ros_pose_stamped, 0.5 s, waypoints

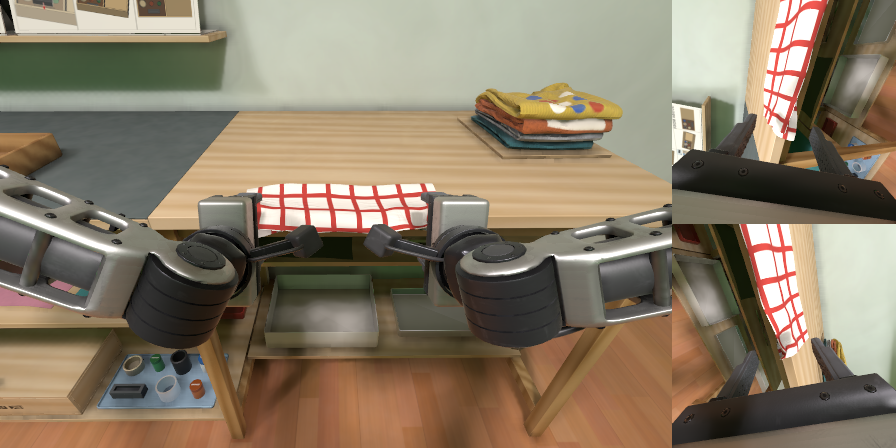R 491 -125 820, 93 0 -37, 37 0 93, 74. L 492 110 819, 93 0 -37, -37 0 -93, 74. Base. Head 0 34. Camera 128 0 1072, 83 0 -56, 0 -100 0
right_pose: {position: {x: 0.4915, y: -0.1249, z: 0.8198}, orientation: {x: 0.588, y: 0.585, z: 0.395, w: 0.396}}
right_gripper: {position: 0.0737}
left_pose: {position: {x: 0.4920, y: 0.1103, z: 0.8186}, orientation: {x: -0.586, y: 0.586, z: -0.396, w: 0.395}}
left_gripper: {position: 0.0739}
base: {forward: 0.0000, left: 0.0000, turn_left: 0.000}
head: {pan: 0.000, tilt: 0.594}

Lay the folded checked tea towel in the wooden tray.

right_pose: {position: {x: 0.5352, y: -0.1248, z: 0.8075}, orientation: {x: 0.585, y: 0.585, z: 0.395, w: 0.400}}
left_pose: {position: {x: 0.5359, y: 0.1084, z: 0.8073}, orientation: {x: -0.584, y: 0.589, z: -0.397, w: 0.393}}
base: {forward: 0.0002, left: 0.0000, turn_left: 0.000}
